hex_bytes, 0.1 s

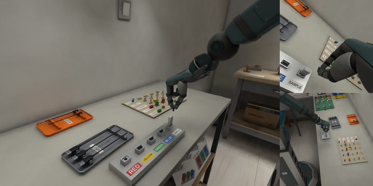R 132 225 507, 0 100 0, -68 0 73, 0, tips 16 38 124, 16 54 125, 6 45 64. Base. Camera 328, 2 35 94, 100 -5 0

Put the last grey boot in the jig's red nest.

800800800800800800FFF7FF7E780C7FD81780C80080080097A80080A
